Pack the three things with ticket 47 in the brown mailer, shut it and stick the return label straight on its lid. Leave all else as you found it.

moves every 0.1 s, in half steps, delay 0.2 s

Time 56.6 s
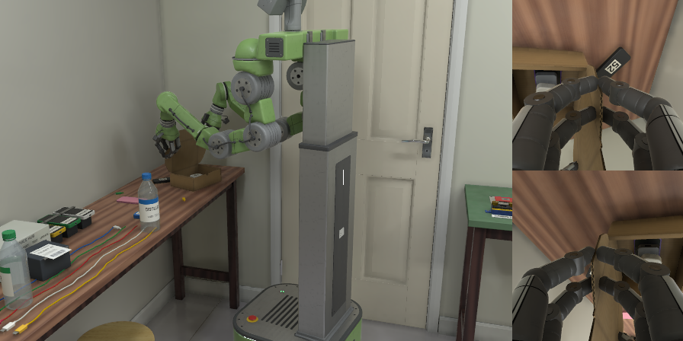C516 R438640832458591500561529426000t518492646i518505646m482507647r482493646e526620802 L407640789488591540412471537000t518506646i518494645m482493646r482506646e472616724

R514508483492536509500r500528482 L522506492513464494500t500480489
R513508484492534509500 L519506495512464495500
R508508485489534509500 L517506496510466494500
R507506486489534509500 L514506498512466493500
R504506486489534509500 L514506501512466493500
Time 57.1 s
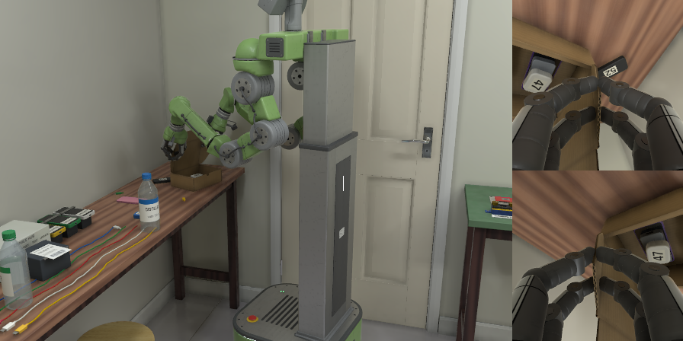C516 R443641828451587510531528409000t518493646i518505645m482507646r482494646e535626797 L412641786476587544404472503000t518506645i518494645m482493646r482506645e482623718

R501506486489536509500 L514506501512464493500
R501506486489536509500 L514506501512464493500
R501506486489534509500 L513504503512466493500
R500506487489534509500 L512504505512466493500
R498506486489534509500 L512504505512466493500
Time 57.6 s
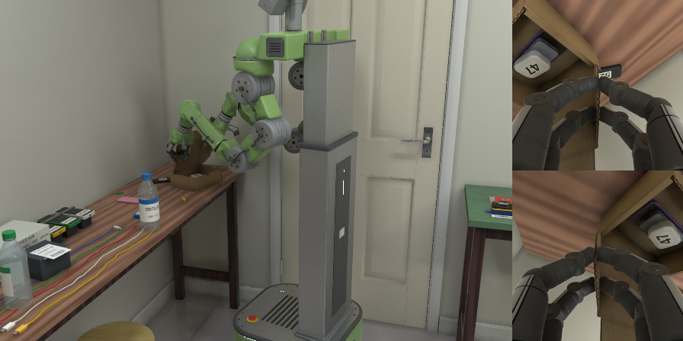C516 R444642825449584519497521402000t518493646i518505645m482507646r482494646e539629794 L415642786467584543407479469000t518506645i518494645m482493646r482506645e487627715

R498506486489534509500 L512504505512466493500
R497506487489534509500 L511504507512464493500
R497504487489534509500 L511504507513464494500
R497506487491534511500 L511504507513466497500
R498508486494534515500 L512506505514468498500
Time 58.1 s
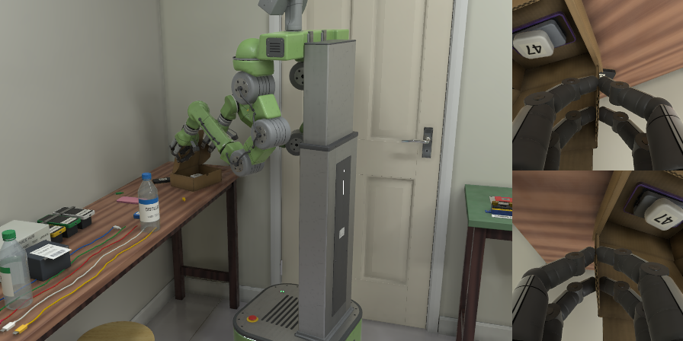C516 R444643822450582529461509408000t518493646i518505645m482507646r482494646e541631793 L418643787458582539424491436000t518506645i518494645m482493646r482506645e491630713

R501510483497532518500 L515510503518470500500
R506516482501526523500i500473484m500469479r500528483 L518514500523474509500
R510522481507520528500 L520520496524478516500
R513528481513512531500 L522526492525488521500
R516532484519504531500 L519530489525496526500
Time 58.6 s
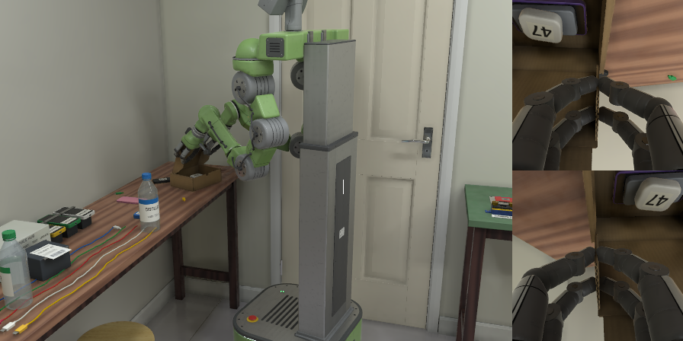C516 R445645818447573542436498423000t518493646i518505646m482506646r482494646e548635792 L422646787444573539445502417000t518506645i518494645m482494646r482506645e498634706

R517534486520500530500 L519532489523498530500
R514536488522498529500 L517534489521502532500
R512534493525494523500 L512530490516506531500
R510530494524490516500 L508526491509510529500
R509524498522488508500 L505520493502512524500
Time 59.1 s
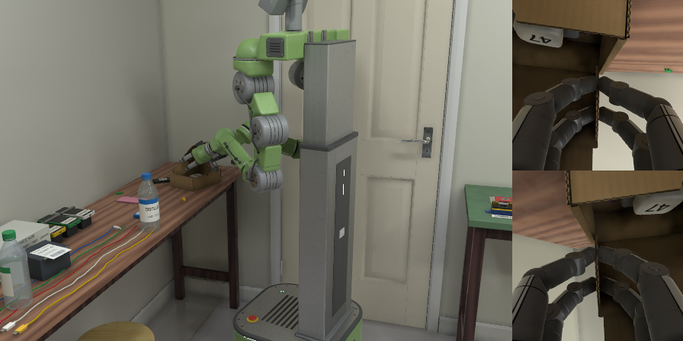C516 R448652815431547555435493424000t518493646i518505646m482506646r482494646e567638797 L426652784427547550447506416000t518506645i518493646m482493646r482506645e508637686

R506516500518490503500 L503514495499510517500
R503510500 L503508497498506510500
hold
R499504498502498499500
R499504498
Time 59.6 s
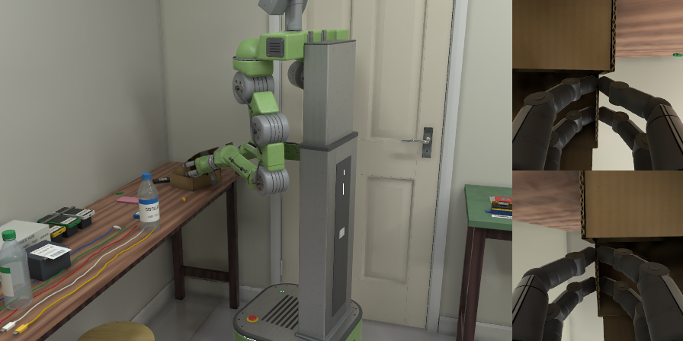C516 R450655815424534556441501419000t518493646i518505646m482506646r482494646e572638799 L427656783425534556440499420000t518506645i518493646m482494646r482506645e511636681

hold
Rt500516491i500479488m500476486r500522488
Rt500506497i500492497m500491496r500508497
Rt500499500i500501500m500501500r500499500
Rt500499500
Rt500499500i500502500m500502500r500499500
Rt500499500i500502500m500502500r500499500
Rt500496500i500507500m500506500r500495500
Rt500494500m500506500r500494500 Lt501480488r500474484
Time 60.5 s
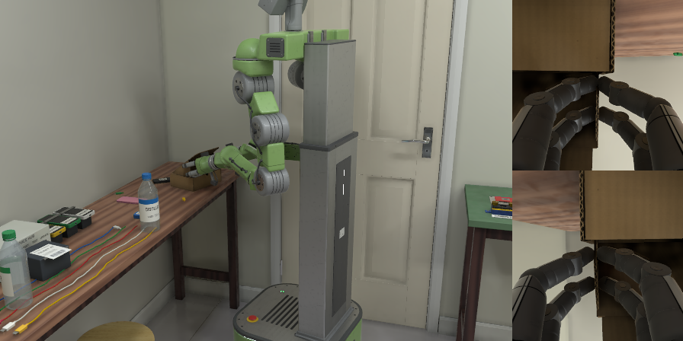C516 R450656814424534555442501419002t518490646i518507646m482508646r482491646e572638799 L427656783424534556440499420000t518506645i518493646m482494646r482506645e511636681

Rr500494500
Rt500498500i500503500r500497500
R503498500
R512494493r500501500
R523490484
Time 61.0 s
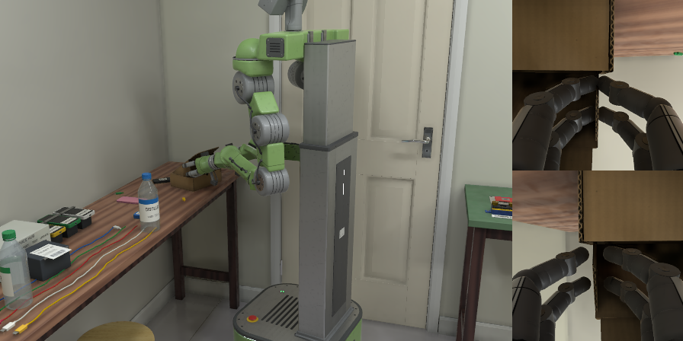C516 R450656814424535555442502419014t518484646i518514646m482514646r482484646e572638799 L427656783425534556440498420000t519506645i518493646m482494646r482506645e511636681

R536486480498504494500
R546482483497508487500t500497500i500504500m500504500r500496500
R553482492495514475500t500491500i500510500m500510500r500491500
R558482501492520465500t500486500i500515500m500515500r500485500
R556476511489522459500t500483500i500518500m500518500r500483500
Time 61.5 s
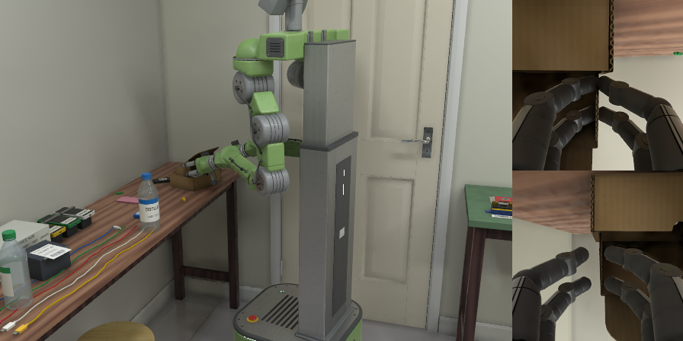C516 R459653810429541558439504421017t518483646i518516646m482516646r482484646e574636803 L427656783424534556440498420000t519506645i518493646m482494646r482506645e511636681

R551466523490522456500t500483500i500519500m500519500r500481500
R532454541491522455500t500482500i500519500m500519500r500481500
R511446556490518456500t500482500i500519500m500519500r500481500
R475448563485508460500t500482500i500519500m500519500r500481500
R443456563480498464500t500486500i500515500m500515500r500485500
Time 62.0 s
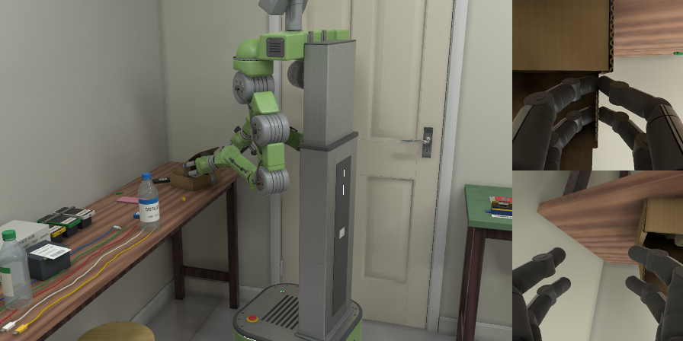C516 R472644817461567563430523432069t518457647i518542646m482542646r482458647e566633799 L427656783424534556440498420000t519506645i518493646m482494646r482506645e511636681

R419472552474488472500
R404486538468482480500
R397502524464476485500m500502500
R395512512463474490500e400456534 Le500502500
R398522499461474491500
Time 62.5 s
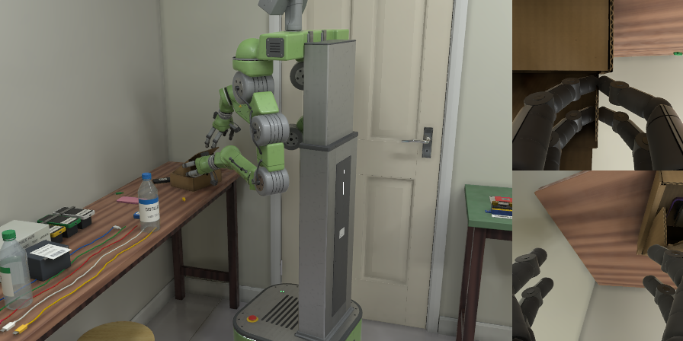C516 R454637830478588542443524421103t518441647i518559647m482559647r482441647e534625794 L427656783424534556440498420000t519506645i518493646m482494646r482506645e511636681

R401528491460474492500
R403536484458474493500
R405540477458476493500
R415544470458480493500
R425546464460486492500
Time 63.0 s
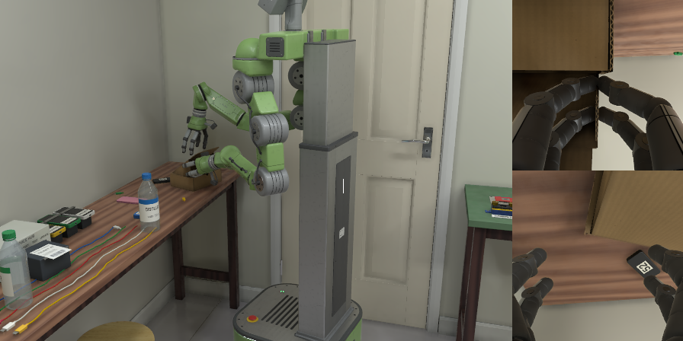C516 R426646827483599501465495406103t518440647i518559647m482560647r482441647e507615804 L427656783424534556440498420000t519506645i518493646m482494646r482506645e511637681

R449542461466494494500
R475534464475502495500 Lt500480489i500528483m500530481r500475486
R497532466482504497500
R513530468489502499500
R519522476494494502500
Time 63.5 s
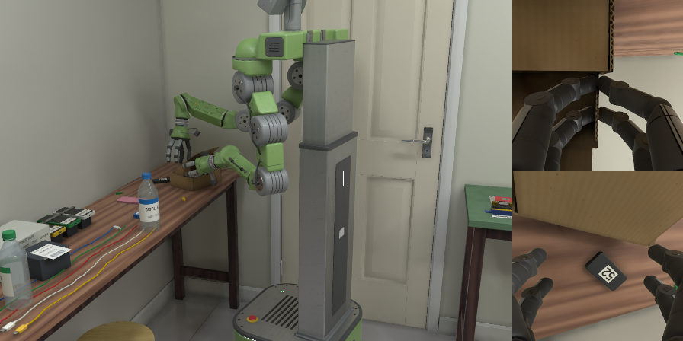C516 R412656817491595470470469410103t518440647i518559647m482560647r482441647e490609811 L427656783425534556440498420000t519506645i518493646m482494646r482506645e511637681

R518510485498488504500 Lt500485492i500522488m500523486r500480490
R512502493501490504500 Lt500495497i500508496m500509496r500493497
Lt500501500i500499500m500499500r500501500
L500500500t500501500i500499500m500499500r500501500
Lt500501500i500498500m500499500r500502500
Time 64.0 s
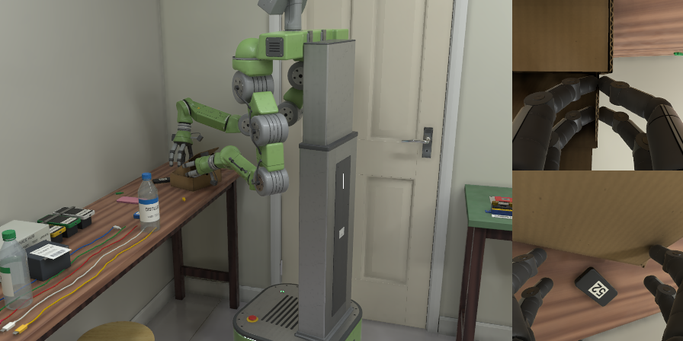C516 R415660812491594466476465409104t518440647i518560646m482560647r482441647e493613810 L427656783425534556440498420000t518507646i518493646m482493646r482507646e511636681

Lt500502500i500498500m500499500r500502500
Lt500505500i500495500m500495500r500505500
Lt500506500i500495500m500494500r500505500
Lr500505500
Ri500498501 Lt500502501r500503501
L503498497i500498501
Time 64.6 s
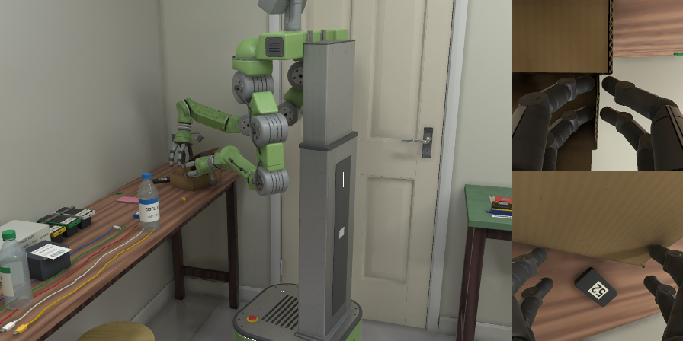C516 R416660812491594466476465409105t518440647i518561646m482560647r482441647e493613810 L427656783425535556440498420009t518512646i518488646m482488646r482512646e511637681

L514494491r500501501
L526488484
Ri500497501 L537486479497500503500
L547490481490502506500t500497500i500503500m500502501r500497500
L558496491477504516500t500495500i500506500m500504501r500495500
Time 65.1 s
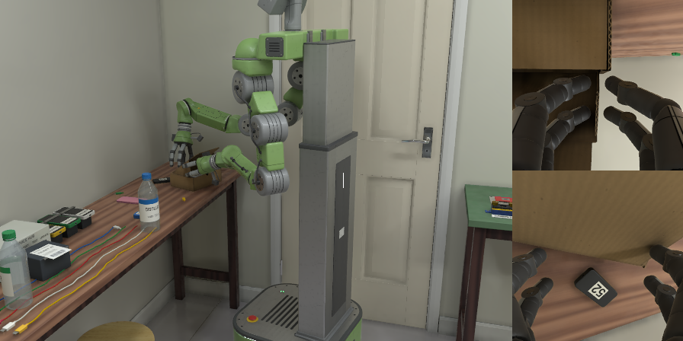C516 R416660812491594466476465409105t518440647i518561647m482560647r482441647e493613810 L430655781425535556440498420014t518515647i518485647m482485646r482515647e512635676

L564502499467506525500t500495500m500505500r500495500
L562500503462506529500t500495500i500506500m500506500r500495500
L558498504459506529500t500495500i500506500m500506500r500495500
Ri500497500 L552494506458508528500t500495500i500506500m500506500r500495500
L544490505455510524500t500497499i500504499m500504499r500496499
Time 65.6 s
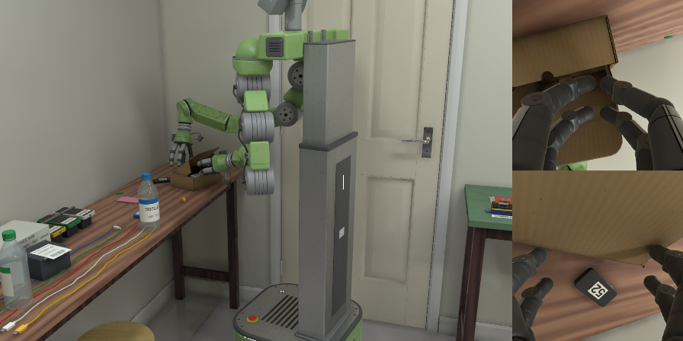C516 R416660812491594466476465409104t518440647i518560647m482560647r482441647e493613810 L444654779421534551440470426003t518509647i518490647m482489647r482510647e500633670

Ri500496500 L534486506454514523500t500490495i500515492m500514493r500486493
L526482507454516520500t500495497i500508496m500507497r500493497
Ri500496501 L519476507456518519500t500495498i500507497r500494498
L512474508457520518500t500496498m500505498r500495498
L504470507456522516500i500506498
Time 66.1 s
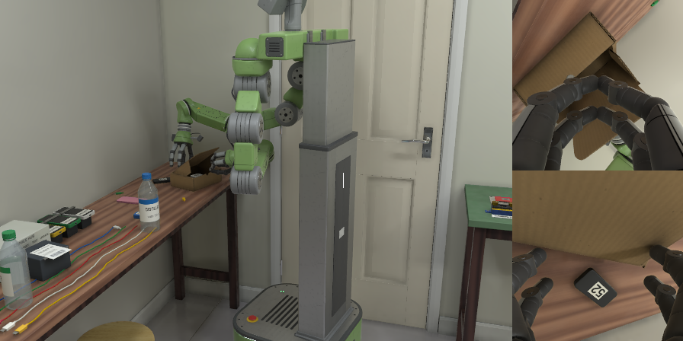C516 R416660812491594466476465409104t518440647i518560646m482560647r482441647e493613810 L454651780418535546444431454000t518506646i518494647m482494646r482506646e491634676

L498464507458524515500
L494462508458528512500r500495498
Ri500495501 L489458509459530511500
L484454508462530511500t500497498i500506497m500505498
L481456508466530510500
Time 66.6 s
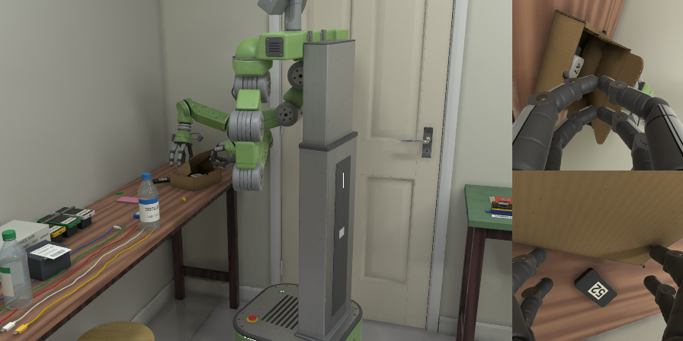C516 R416660812491594466476465409104t518440647i518561646m482560647r482441647e493613810 L455643782423543548450413498000t518506646i518494647m482494647r482506647e493632678

L482468510475520505500r500496498e522506526
L483480511486510499500i500505498m500504498
L491490508493504498500
hold
Li500504498
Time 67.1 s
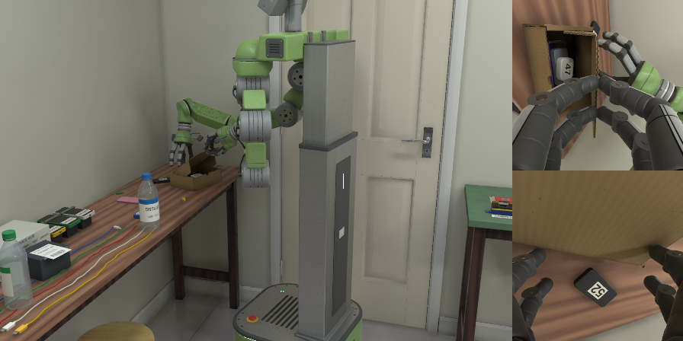C516 R416660812491594466476465409104t518440647i518560646m482560647r482441647e493614810 L450634785432553551457415531000t518507646i518494647m482494647r482506647e499631683

hold
Ri500495502 L500500500t500497499m500504498
L498508504503500503500
L498518507504498505500
Ri500495501 L495520507
R504504499502502499500 L494516505503500503500
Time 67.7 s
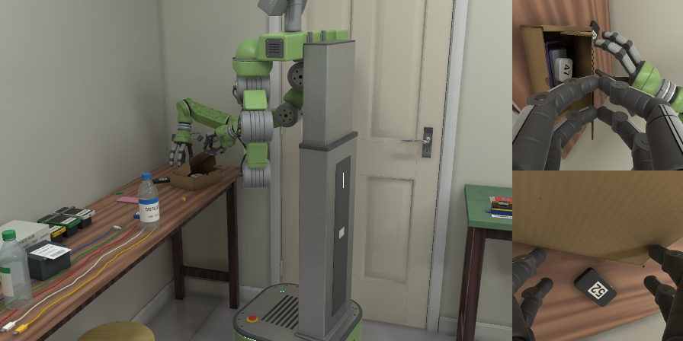C516 R416660812491594466476465409104t518440647i518560647m482560647r482441647e493614810 L449634786431552551458415531000t518507646i518494647m482494646r482506646e499632684

R503504500500508497500 L500516500505500506500t500497498
R501506502500514494500 L505522496506500510500t500496498i500507497m500506497r500493497
R497504503500514494500i500496500 L506526495507500512500m500507497
Rt501500500 L508526494506500510500t500495498
Ri500502499 L506526498504500507500i500508497
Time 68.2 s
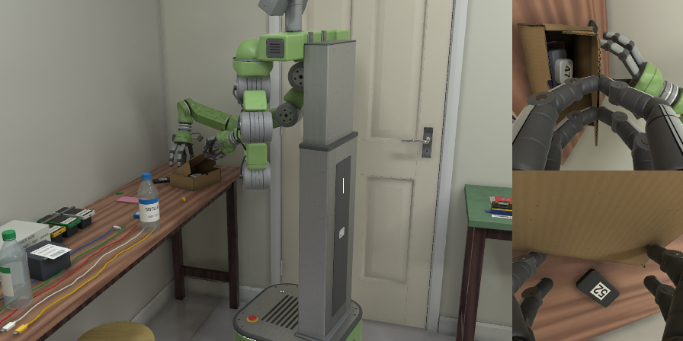C516 R416660813491594466469465412101t518440647i518557648m482560647r482441647e493614810 L449639786428545553464411526000t518505645i518495646m482495645r482505646e498633679

R502500499500502500500i500504499 L503524500t500494498r500492497
Ri500504499 L503526500
R503500497500500500500t501503501 L503532500
R506500498500498500500t502504501i500502500 L500534503t500493498i500509496m500507497
R506502495497498500500t502506501 L497534505t500494498
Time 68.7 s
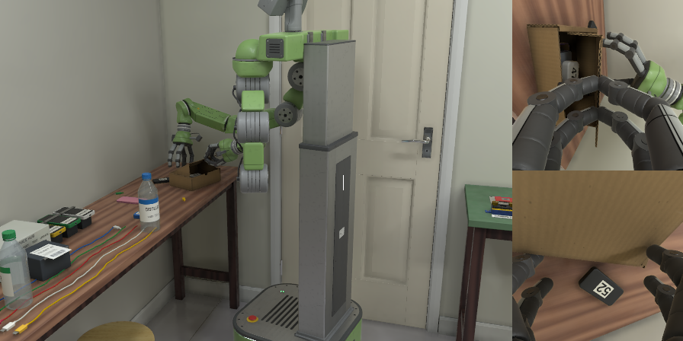C516 R415660813491594467467466412105t518437646i518558647m482560647r482441647e493614810 L450644785426540554468408524000t518505646i518495646m482496645r482505645e497633676

R508502494497496500500t502508501 L494530505500500500500
R509502492498496501500t503510502 L492528509
R509502489498496501500t503512502 L489526512
R511502488496496501500t503515502 L487524513
R511502488496496501500t504517503 L487520513
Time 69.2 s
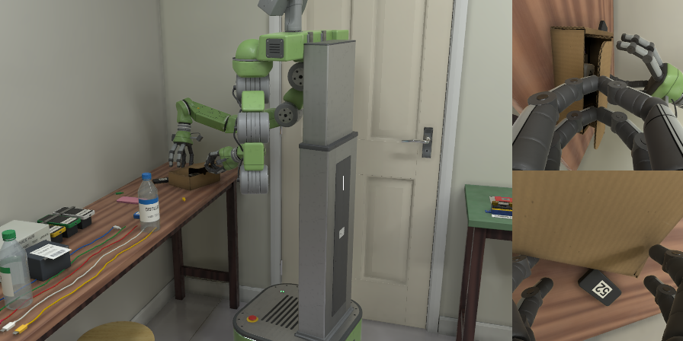C516 R415660813491594468474467410112t517432645i518560647m482560647r482441647e493614810 L450652785426540554468408524000t518505646i518495646m482495645r482504645e497634675

R511502488497496500500t504519503 L486516514
R510502487t504520503 L484512516
R508504488497502500500t503519502 L484508516
R506506492t500509501i500492501m500495500r500504500 L484504516i500510496m500510496r500494498
Rt499506501i500485502m500489501r500510501 L485502513t500493497i500512495m500512496r500493498
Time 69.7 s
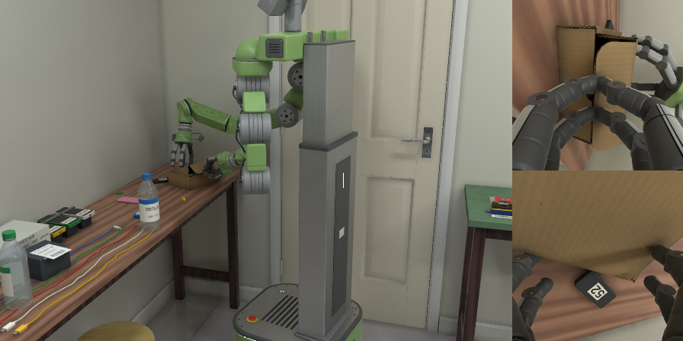C516 R416660813492594467482466408110t519437646i518563646m482560647r482441647e494614809 L447658787426541554467409524000t518504646i518494647m482493646r482503645e499635677

R503504495499502498500t499508501i500480503m500485501r500514501 L489500509t500493497i500514494m500514495r500491497
Rt499506501i500484503m500492501r500508501 Lt500492496i500516492m500515493r500489495
Rt500504500i500489502m500500501r500501500 Lt500491495i500517492m500516492r500488494
Rt500502500i500492501m500506500r500495500 Lt500490495i500518491m500518491r500487493
R504508499i500493501m500506500r500494500 Lt500489495i500519491m500519491r500486493
